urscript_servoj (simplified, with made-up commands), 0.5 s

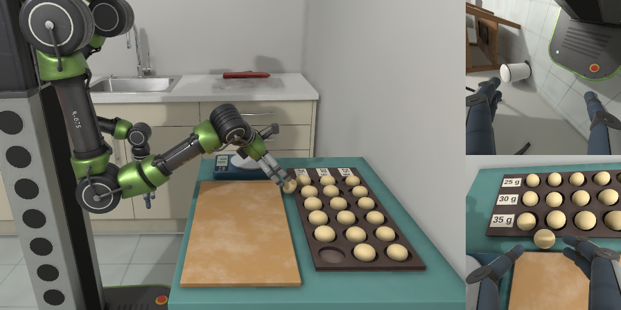R joints -4 -2 122 39 -81 86, 562 -119 913, 64 2 -77, 3 -100 0, 61, tips 0 -40 146, 12 38 147, -12 38 147. L joints -4 -52 126 0 -74 -71, 147 129 713, 16 -63 -76, -19 74 -65, 126, tips 0 75 145, 12 -74 147, -12 -74 147. Torso joints 577. Base. Camera 383 -1051 1351, 5 93 -38, 100 -6 -2
right: servoj([-0.0784, -0.0278, 2.1302, 0.6757, -1.4161, 1.4961])
right: rq_move(132)
right: set_thumb([0.000, -0.040, 0.146])
right: set_index([0.012, 0.038, 0.147])
right: set_middle([-0.012, 0.038, 0.147])
left: servoj([-0.0783, -0.9133, 2.2029, 0.0080, -1.2880, -1.2422])
left: rq_move(0)
left: set_thumb([0.000, 0.075, 0.145])
left: set_index([0.012, -0.074, 0.147])
left: set_middle([-0.012, -0.074, 0.147])
set_torso([0.577])
set_base([0.000, 0.000, 0.0000])

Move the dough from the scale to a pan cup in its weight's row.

right: servoj([-0.0752, -0.0204, 2.0693, 0.6876, -1.3784, 1.4570])
right: rq_move(153)
right: set_thumb([0.000, -0.035, 0.146])
right: set_index([0.012, 0.033, 0.147])
right: set_middle([-0.012, 0.033, 0.147])
set_base([0.000, 0.000, 0.0001])
